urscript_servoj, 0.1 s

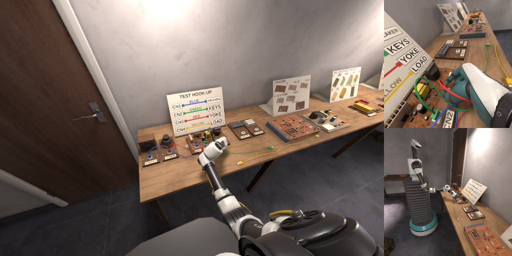R joints 11 6 80 -42 -54 122, 557 -374 55, 73 -1 -69, -1 -100 1, 5, tips 16 33 124, 18 59 126, 7 45 62, -10 43 56, -22 42 51. Torso joints 387. Base. Head -20 42. Camera 77 -32 694, 69 -25 -68, -34 -94 0
servoj([0.2006, 0.1019, 1.3922, -0.7367, -0.9488, 2.1257])
rq_move(242)
set_thumb([0.016, 0.033, 0.124])
set_index([0.018, 0.059, 0.126])
set_middle([0.007, 0.045, 0.062])
set_ring([-0.010, 0.043, 0.056])
set_little([-0.022, 0.042, 0.051])
set_torso([0.387])
set_base([0.000, 0.000, 0.0000])
set_head([-0.3476, 0.7340])

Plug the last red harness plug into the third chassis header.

servoj([0.1957, 0.1038, 1.3715, -0.7508, -0.9212, 2.1272])
rq_move(255)
set_thumb([0.017, 0.053, 0.117])
set_index([0.019, 0.038, 0.118])
set_middle([0.007, 0.045, 0.063])
set_little([-0.021, 0.042, 0.052])
set_base([0.000, 0.000, -0.0001])
